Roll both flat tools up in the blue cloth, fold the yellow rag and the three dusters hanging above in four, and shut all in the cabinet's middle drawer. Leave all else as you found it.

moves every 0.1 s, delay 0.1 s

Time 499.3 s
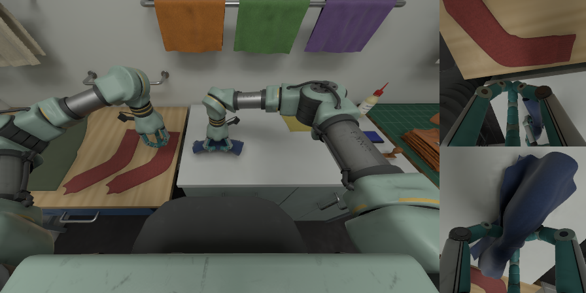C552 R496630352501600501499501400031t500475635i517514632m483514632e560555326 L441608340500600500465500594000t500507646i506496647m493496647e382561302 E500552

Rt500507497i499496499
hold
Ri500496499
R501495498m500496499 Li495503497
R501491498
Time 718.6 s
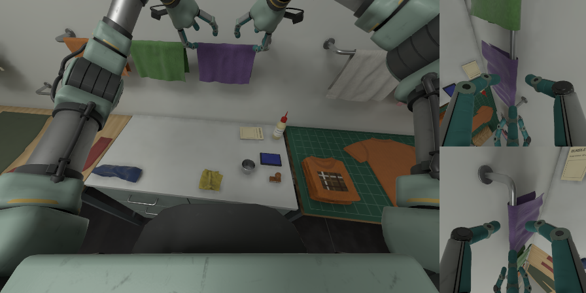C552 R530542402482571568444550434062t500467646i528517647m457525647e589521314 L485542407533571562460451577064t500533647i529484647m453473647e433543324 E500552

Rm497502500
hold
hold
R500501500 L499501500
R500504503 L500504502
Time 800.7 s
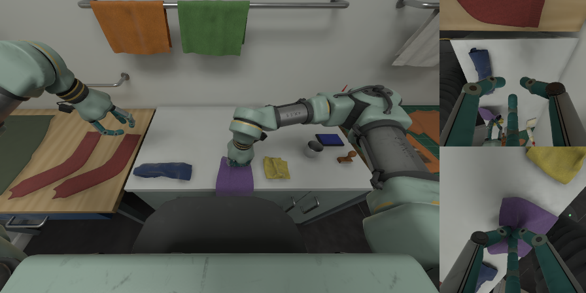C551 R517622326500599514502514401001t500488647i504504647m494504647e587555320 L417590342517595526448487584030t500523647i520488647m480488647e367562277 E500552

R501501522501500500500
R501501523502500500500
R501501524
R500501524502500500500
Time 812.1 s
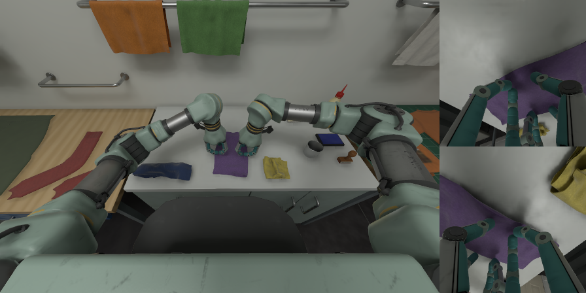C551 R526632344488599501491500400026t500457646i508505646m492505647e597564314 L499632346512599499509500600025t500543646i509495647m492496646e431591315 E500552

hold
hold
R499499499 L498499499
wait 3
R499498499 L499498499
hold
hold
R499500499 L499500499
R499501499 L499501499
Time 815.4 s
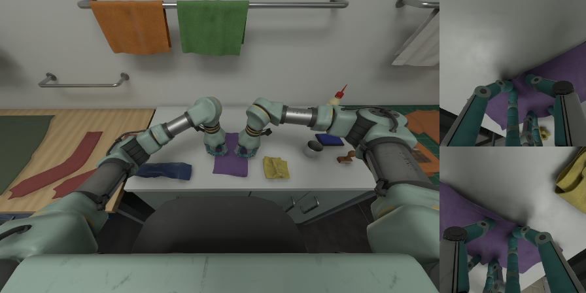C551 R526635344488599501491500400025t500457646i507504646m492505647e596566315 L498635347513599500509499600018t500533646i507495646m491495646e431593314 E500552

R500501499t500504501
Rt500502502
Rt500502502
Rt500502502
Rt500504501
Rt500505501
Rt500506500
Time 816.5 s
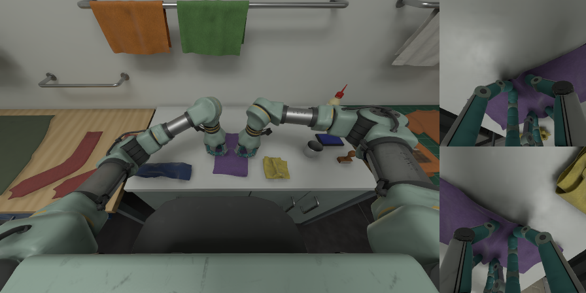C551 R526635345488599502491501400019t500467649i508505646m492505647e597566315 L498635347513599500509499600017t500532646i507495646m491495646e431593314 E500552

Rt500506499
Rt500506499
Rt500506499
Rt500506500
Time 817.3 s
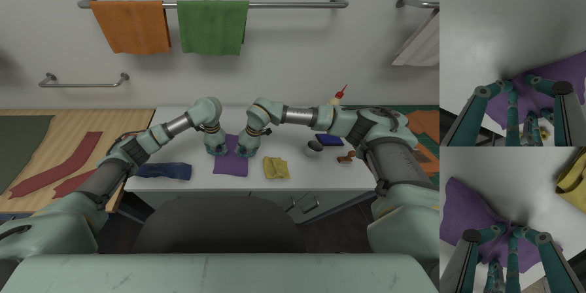C551 R526635345488599502491501400011t500479647i508505646m492505647e597566315 L498635347513599500509499600017t500531647i507495646m491495646e431593314 E500552

Lt500497501
Lt500497501
Lt500496500
Lt500496500
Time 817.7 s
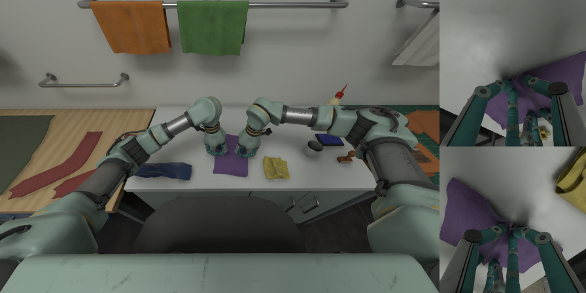C551 R526635344488599502491501400010t500480647i507505646m492505647e596566315 L498635347513599500509499600015t500528648i507495646m491495646e431593314 E500552

hold
Lt500496500
hold
Lt500496500
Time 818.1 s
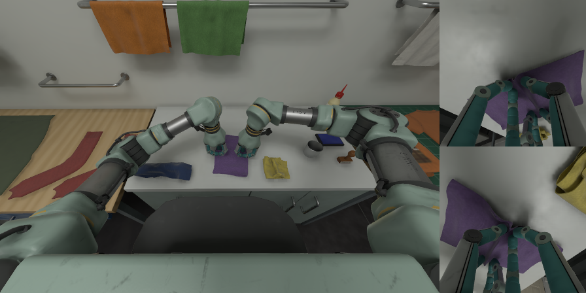C551 R526635344488599502491501400010t500480647i507505646m492505647e596566315 L498635347513599500509499600012t500524647i507495646m491495646e431593314 E500552

Lt500496500
hold
Lt500496500
hold
Rt500504500 Lt500496500
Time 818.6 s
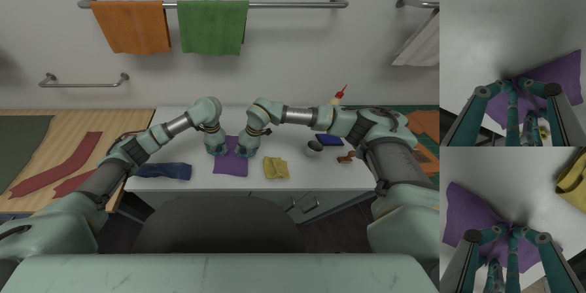C551 R526635344488599502491501400010t500480647i507505646m492505647e596566315 L498635347513599500509499600009t500519647i507495646m491495646e431593314 E500552

Lt500496500
hold
Rt500504500 Lt500496499
Rt500504500 Lt500495499
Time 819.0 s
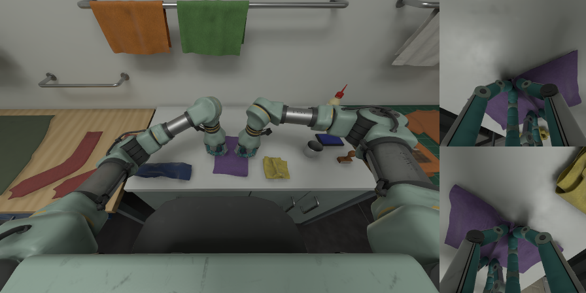C551 R526635345488599502491501400008t500483647i507505646m492505647e596566315 L498635347513599500509499600007t500515647i507495646m492495646e431593314 E500552

Rt500505500
Rt500505499 Lt500495499
Rt500506498 Lt500495499
Rt500507498 Lt500494498
Lt500494498
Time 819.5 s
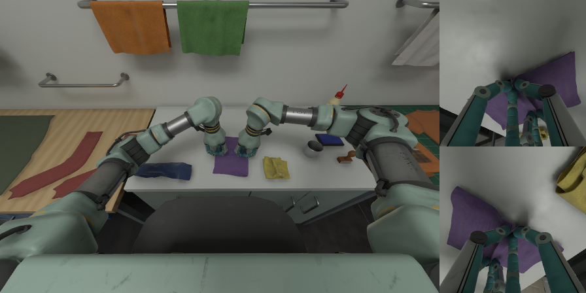C551 R526635345488599502491501400006t500487647i507506646m492505647e596566315 L498635347513599499509499600005t500513647i507494646m492495647e431593314 E500552

Rt500507498 Lt500494498
Rt500507497 Lt500494498m500501500
Rt500508497 Lt500494498
Lt500493497
hold
Lt500493497
Rt500501500i499497501m503497500 Lt500499500i499504501m503503500
Ri498496501m504496500 Li498504501m504504500
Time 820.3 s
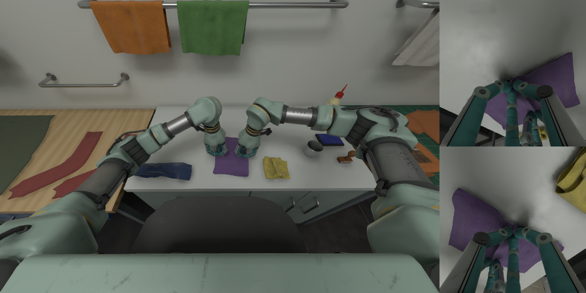C551 R526635345488599502491501400004t500490647i507507646m492506647e596566315 L498635347513599499509500600004t500510647i506493646m492493647e431593314 E500552

Ri497496500m505496499 Li497505500m505504499
Rt500502499i496495500m506496499 Lt500499499i501502500m506505499
Ri495495499m502498498 Lm507505498
Rt500506497i497496497m506497496 Lt500495498i497505498m506504497
Rt500513494i489492492m514492492 Lt500489495i488509493m513508491
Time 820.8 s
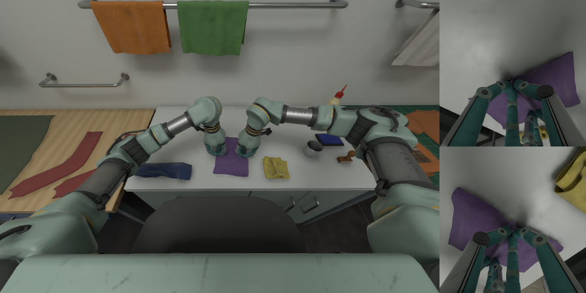C551 R526635345488599501491500400002t500488648i505505648m493504648e596566315 L499635347513599499509500600002t500512647i506495647m494496649e431593315 E500552

Rt500519490i482487486m521488486 Lt500483491i481513487m519512485
Rt500521489i480485484m523486483 Lt500481490i479514485m522513483
Li480514484
Lm521513483
hold
R500502498
Lt500482490
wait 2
R500500498 L499500499
R500496498 L499496499e503500500
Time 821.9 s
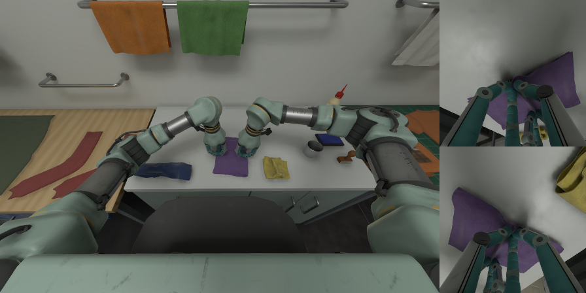C551 R526635345488599502491501400000t500490648i504505647m494504648e596566315 L499635347513599499509500600000t500510647i505495647m495496647e431593314 E500552

R500490498 L499490499
R500484499 L499483499
R500477499 L499476498
R500474498 L499472498
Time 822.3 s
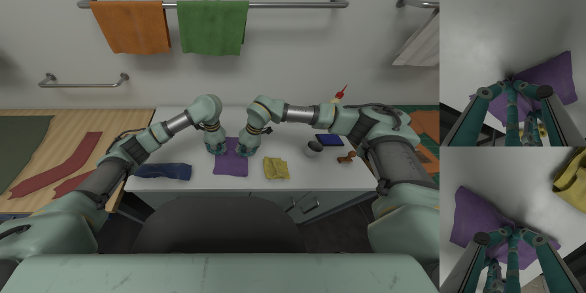C551 R526632344488599501491500400000t500490648i504505647m494504648e597564315 L498631346512599499509500600000t500511647i505495647m494496647e430590315 E500552

R500472498 L499471498
R500471498 L500470499
R500471499 L500470498
R500470499 L500469498
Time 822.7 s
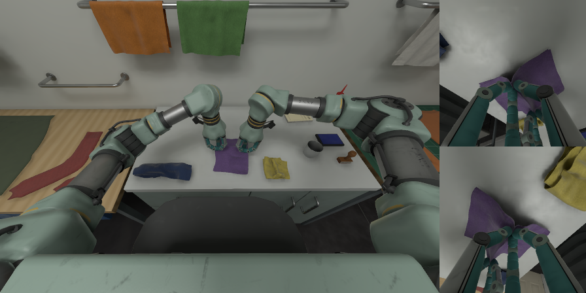C551 R526623344488599501491500400000t500490648i504505647m494504648e597559315 L498622346512599499509500600000t500511647i505495647m494496647e429583318 E500552

R500470496500499500500 L500468495500499500500
R500468494 L500467493e500477507
R501467491500498500500 L501467490500498500500
R501467490 L501468487
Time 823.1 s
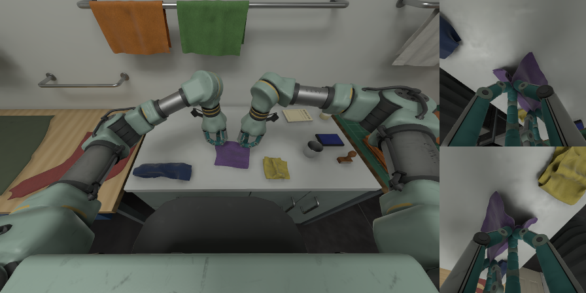C551 R526613343488599501492500400000t500490648i504505647m494504648e598553315 L499612345512599499508500600000t500511647i505495647m494496647e429575320 E500552

R502471488500498500500 L501472485499498501500
R502476487 L501476484
R502482485500498500500 L501483483499498500500
R502488484 L502489482500498500500
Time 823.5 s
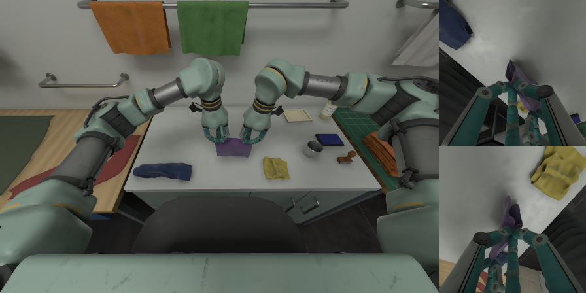C551 R525607340488599501494500400000t500490648i504505647m494504648e598549315 L497606342512599499506500600000t500511647i505495647m494496647e426569324 E500552

R502492482500498500500 L502494479
R503494480 L503495477500498500500
R503496476499498500500 L503496474
R504497473499498500500 L504497472500498500500
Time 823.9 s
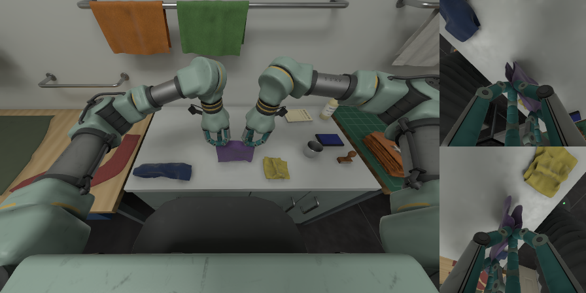C551 R526605335487599501495500400000t500490648i504505647m494504648e600549313 L498605336512599499504500600000t500511647i505495647m494496647e425567324 E500552

R504497471500498500500 L504497470500498500500
R504498471500498500500 L504497470500498500500e503498501
R504498472500498500500 L503498471
R503499475 L503498474499499500500
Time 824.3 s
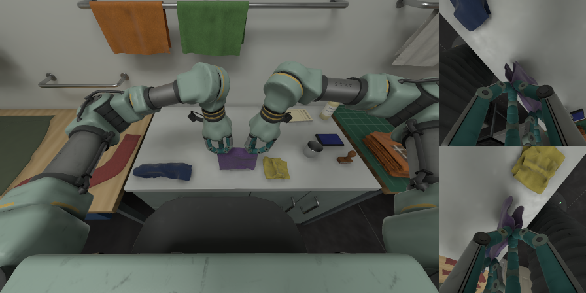C551 R530603324487599500498500400000t500490648i504505647m494504648e606547310 L502603324512599500501500600000t500511647i505495647m494496647e427563322 E500552

R503498480 L502498480
R501499485500499499500 L502498485500499500500
L500499491500499500500
R500499495
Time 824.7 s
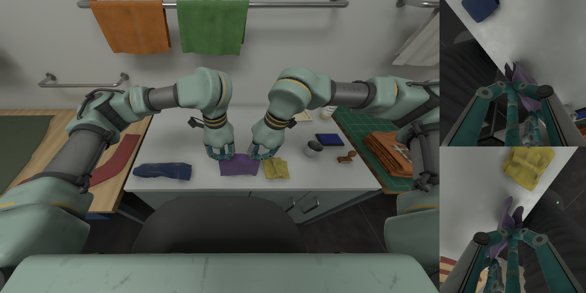C551 R530602319488599500499500400000t500490648i504505647m494504648e607547310 L503602319512599500501500600000t500511647i505495647m494496647e428561323 E500552

L499499498
hold
hold
hold
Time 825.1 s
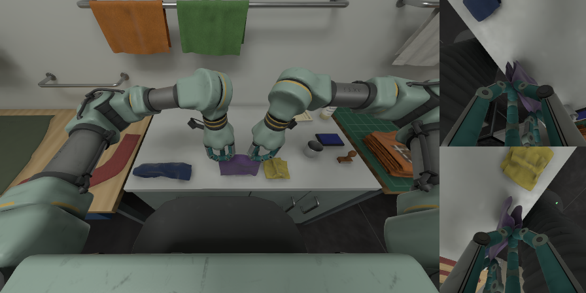C551 R531602319488599500500500400000t500490648i504505647m494504648e607547309 L503602319512599500500500600000t500511647i505495647m494496647e428561323 E500552

hold
hold
hold
hold
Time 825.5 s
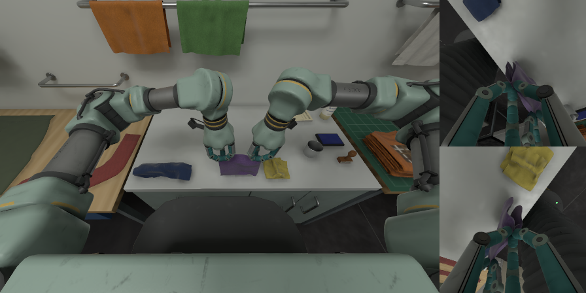C551 R531602319488599500500500400000t500490648i504505647m494504648e607547309 L503602319512599500500500600000t500511647i505495647m494496647e428561323 E500552

hold
hold
hold
hold
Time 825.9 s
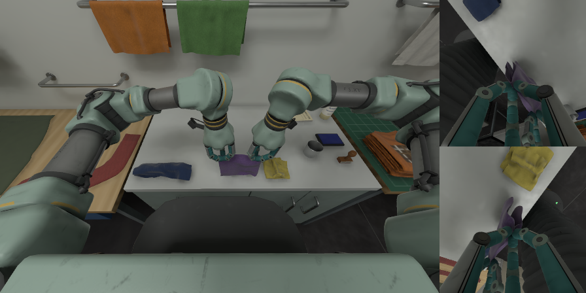C551 R531602319488599500500500400000t500490648i504505647m494504648e607547309 L503602319512599500500500600000t500511647i505495647m494496647e428561323 E500552

hold
hold
R499499497 L499499497
R499499494 L500499494
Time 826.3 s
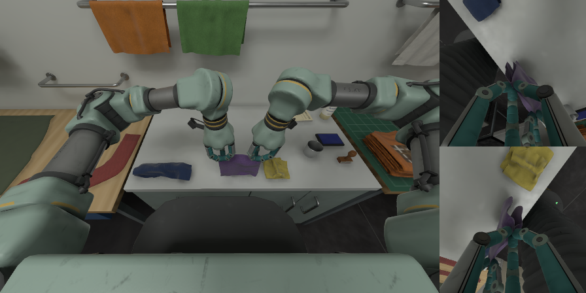C551 R531602319488599500500500400000t500490648i504505647m494504648e607547309 L503602319512599500500500600000t500511647i505495647m494496647e428561323 E500552

R500499490499500500500 L500499489499500500500
R501499485498499500500 L500499485498500500500
R501499481497499500500 L501499481497500500500
R501499478496499500500 L501499477496499500500
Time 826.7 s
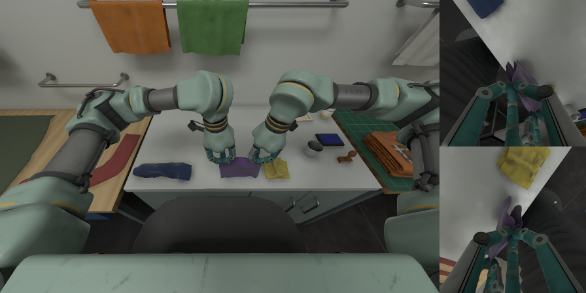C551 R531602316488599499500499400000t500490648i504505647m494504648e607547309 L503602316512599498500502600000t500511647i505495647m494496647e428561323 E500552

R501500475496500500500 L501500475496499500500
R501501474495500500500 L501501473496499500500e505505500
R501502473495500500500 L501502473495500500500
R501502474495499500500 L501502474495500500500
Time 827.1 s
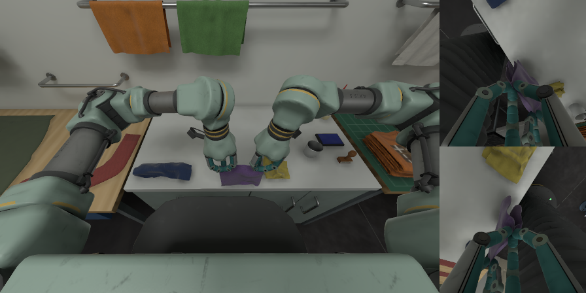C551 R532603307488599493500493400000t500490648i504505647m494504648e608549309 L504603307512599494499506600000t500511647i505495647m494496647e430561323 E500552

R501503476495499500500 L501503476494499500500
R501504479494499500500 L501503478494499500500
R500506482494500500500 L500505481494499500500
R499509484493500500500 L500508483494500500500
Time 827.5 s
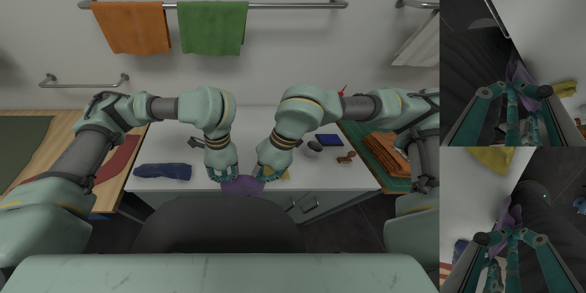C551 R530607301488598487501487401000t500490648i504505647m494504648e607554309 L502607301512598487499513599000t500511647i505495647m494496647e429565325 E500552

R499515486493500500500 L499514485493500500500
R499521487492499500500 L499520487493500500500
R499525489492500500500 L499525489492500500500
R499527492493500500500 L499527492492500500500
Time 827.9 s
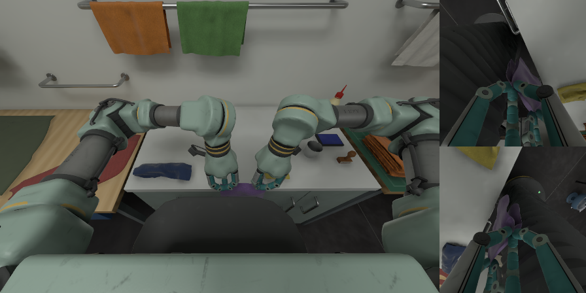C551 R530613297488597479501479402000t500490648i504505647m494504648e607559309 L502612297512597480499521598000t500511647i505495647m494496647e429571324 E500552

R500525497493500500500 L499526497493500500500e495534491
R500523503494500500500 L499523502493500499500
R500521510494500500500 L499521509494500499500
R499519516494500500500 L499519515494500499500
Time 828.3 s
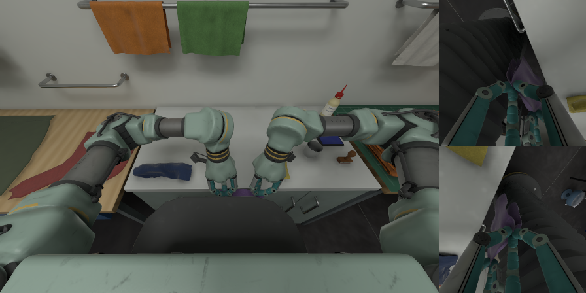C551 R532619296488595472501472404000t500490648i504505647m494504648e609563307 L504619295513595471499529596000t500511647i505495647m494497647e429580319 E500552

R499517521494500499500 L499518521494500500500
R499516524494500499500 L499516524494500500500
R499513525495500499500 L499513525495499500500
R499510524495500500500 L499510525495499500500
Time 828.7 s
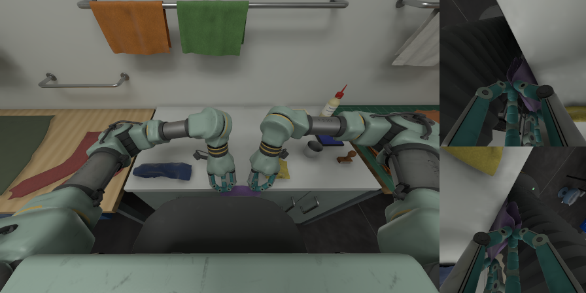C551 R532625303488593465501465406000t500490648i504505647m494504648e607565308 L504624302512593465499536593000t500511647i505495647m494497647e428584317 E500552

R499507524496500500500 L499508525
R499506524497500500500 L499506525497500499500
R499505525497500500500 L499505525497500499500
R499504526 L499504525
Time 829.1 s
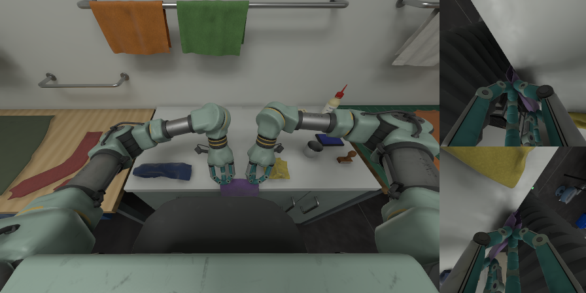C551 R532627311488591461501460408000t500490648i504505647m494504648e604566310 L504627311513591461498540592000t500511647i505495647m494497647e429585317 E500552

R499503526498500500500 L499504526498500500500e509502501
R499503526498500500500 L499503526498500500500
R500503526498500500500 L499503527498500500500
R499503526498500500500 L499503527498500500500
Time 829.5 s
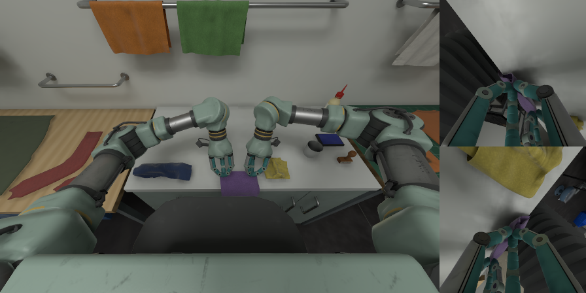C551 R532628319488590458501458409000t500490648i504505647m494504648e602565312 L504628318513590458498542591000t500511647i505495647m495497647e431585317 E500552

R499502526498500500500 L499503526498500500500
R499502526498500500500 L499503526
R499503526 L499503525499500500500
R499503525499500499500 L499503526499500500500
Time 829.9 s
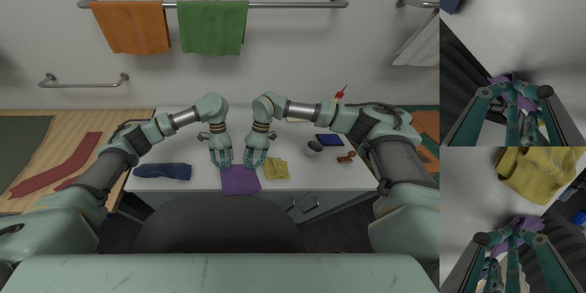C551 R532630329488589456502456410000t500490648i504505647m494504648e596564315 L504630328513589456498545589000t500511647i505495647m495497647e435584318 E500552

R499503524499500499500 L499503525499500500500
R500502523498500499500 L500503524499500499500
R499503522 L499503523499500499500
R499503521499500500500 L499503521
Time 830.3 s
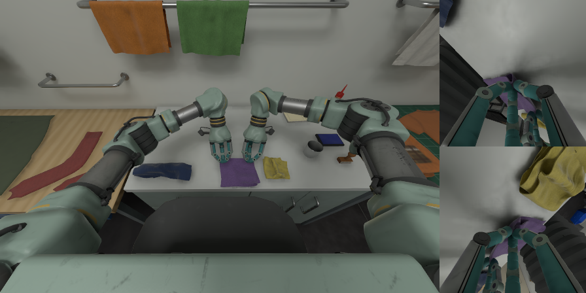C551 R532631337489588454501454411000t500490648i504505647m494504648e590563318 L504631336513588454499546589000t500511647i505495647m495497647e440583319 E500552

R499503519 L499503519
R500503516 L499503516
R500503513 L499503513
R499503510 L499502510
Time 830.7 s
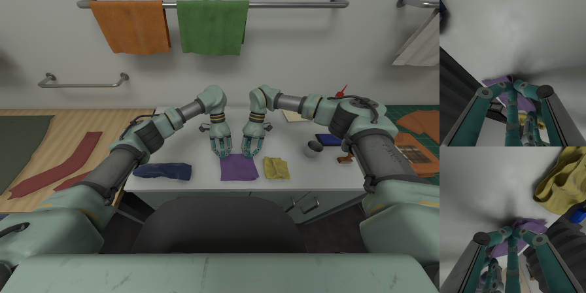C551 R532633342488588453501453412000t500490648i504505647m494504648e585563320 L504633342513588454499547588000t500511647i505495647m494497647e445582320 E500552

R499502508 L499502508
R499501505 L499501505
L500500503
hold
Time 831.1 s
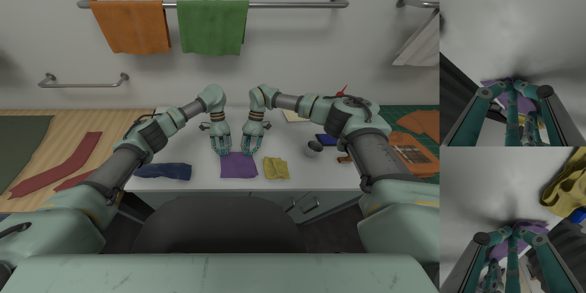C551 R531633345488588453501453412000t500490648i504505647m494504648e583564320 L503634345513588454499547588000t500511647i505495647m494497647e447581320 E500552

R500499499
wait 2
R500498500t500518490i484487487m520488485 L499498499t500484491i483512487m518511486
Rt500507494i495494493m509495492 L498498500t500494495i494506494m507504493
R500497501t500496498i508502499m495503498 L498497501t500504499i507498499m494497498
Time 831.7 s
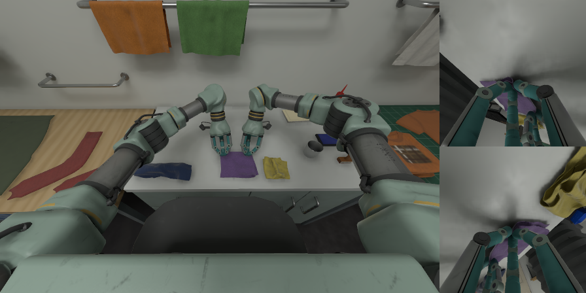C551 R531633345489588454501453412000t500490648i504505647m494504648e583564320 L504633345513588454499547588000t500511647i505495647m494497647e447581320 E500552

R500497501t500492499i512504500m490506499 L498497501t500508500i512495500m489494500
R500496501t500491500i513505502m489507501 L499496501t500508500i513495501m488494501
R500496501i508503501m493504501 L499496501i508496501m493496501
Rt500498501i503501501 Lt500501501i502499501
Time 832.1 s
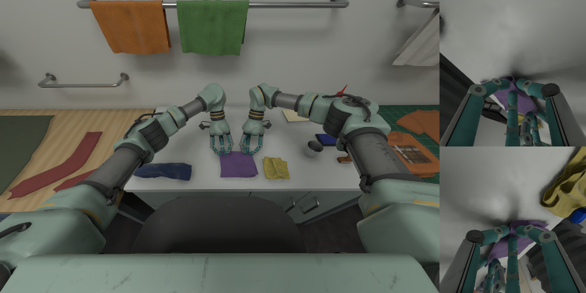C551 R532633346489588454501453412021t500481646i516509646m484509646e582563321 L503633346513588454499547588021t500519646i516491646m484491646e448580320 E500552

Lt500500501
Rt500501500
hold
hold
R500497502 L498497501
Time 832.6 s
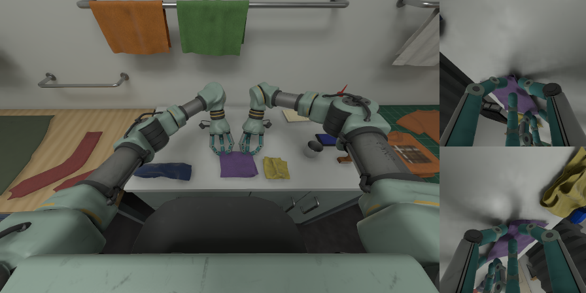C551 R532632346489588454501453412023t500481647i517509647m483510646e582563321 L503633346513588454499547589023t500519647i516491647m483490646e448580320 E500552

R502494505501500500500 L496494505501500500500
R504489508503500500500 L494489508503500500500
R506483510506500501500 L492483510505499500500
R507474508509501501500 L488475508509499499500
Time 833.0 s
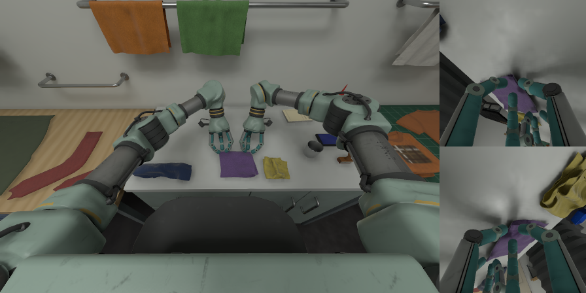C551 R533630349488589456501456410023t500481647i517509647m483510646e583561321 L502630349513589456499545590023t500519647i516491647m483490646e447578321 E500552

R507466505512501502500 L485468505511499499500
R505459502515501502500 L482462501514499498500
R504456501516502503500 L479459500514499498500
R502457501516505503500 L478458500515496497500
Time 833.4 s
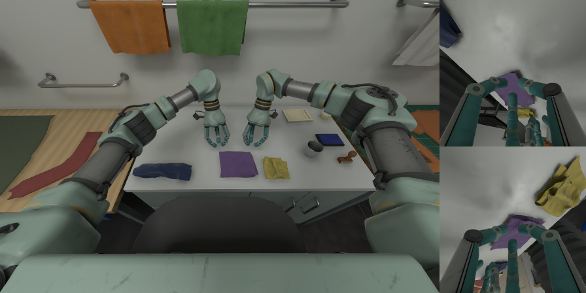C551 R535619351486594470501470405023t500481647i517509647m483510646e591554318 L497620351515594469498532595023t500519647i516491647m483490646e436574321 E500552

R500459501515508504500 L477460501515493497500e461488496
R498461502515511504500 L476462501515490497500e461490494
R496463502514513504500 L475464501514488497500
R494464502515513504500 L473465501514487496500
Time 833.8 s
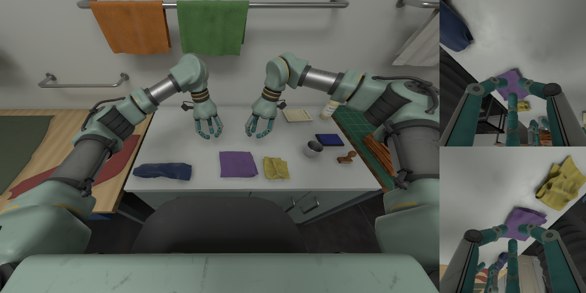C551 R535608353480597486494484401023t500481647i517509647m483510646e598550315 L491609352519597485492517598023t500519647i516491647m483490646e426570321 E500552

R492465502514513504500 L473465502514487496500
R491466502515513504500 L472465502515487496500
R491467503514513504500 L473466503515487497500
R491468503515513504500 L474467503515486497500
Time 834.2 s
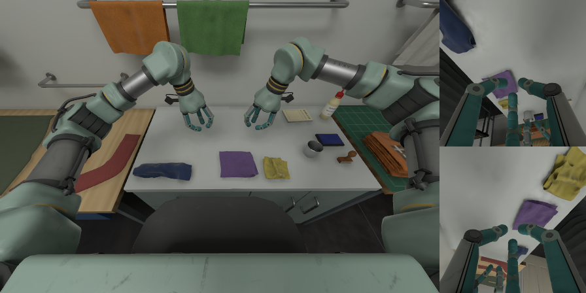C551 R532597354475597505479500402023t500481647i517509647m483510646e604546311 L482598354525597504478501597023t500519647i516491647m483490646e413566317 E500552

R491468504515513504500 L475467503515487496500
R492468504515513504500 L476466504515487496500
R492467505515513504500 L478467504515487496500e478492489
R493467505515513504500 L480467505515487497500e483493491
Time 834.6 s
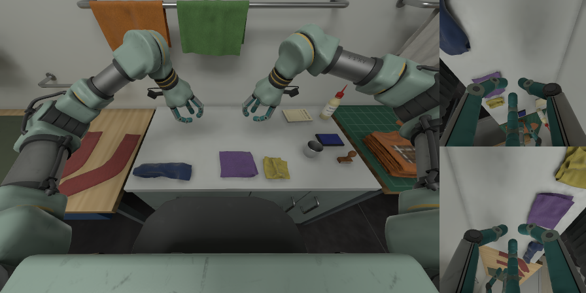C551 R530587357473593525465514407023t500481647i517509647m483510646e607544309 L474587356526593524463486592023t500519647i516491647m483490646e402562313 E500552

R494467506515512504500 L483467506515488497500
R496467508517508503500 L485466508516491498500
R497467509518504502500 L487466509518495498500
R497467511519501501500 L488467511520498499500
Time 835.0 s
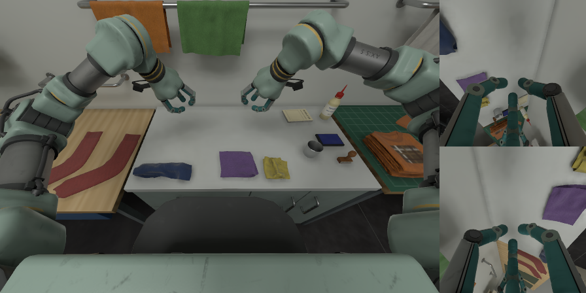C551 R528575360474585546453530417023t500481647i517509647m483510646e608539308 L468575359525585546451471582023t500519647i516491647m483490646e396559310 E500552

R497466513520500501500 L489467513520500500500
R497467514520500500500 L489467515520500500500
R498468516520500500500 L491468516520500501500
R498470516519500500500 L492469516519500500500e502511500
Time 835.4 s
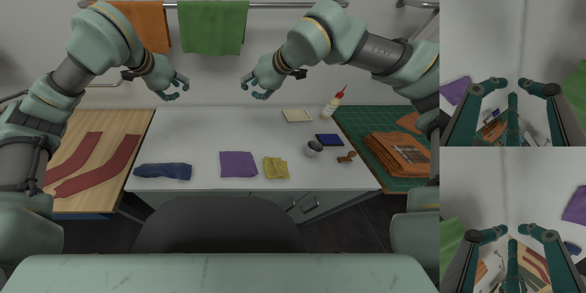C551 R527564366473573563453547426023t500481647i517509647m483510646e608536307 L465565365525573563451453573023t500519647i516491647m483490646e394559308 E500552

R499472516517500500500 L493471516518500501500
R499475514515500500500 L495475514516500500500
R500478512513500500500 L497479512513500500500
R500484509510500500500 L498483509510500500500
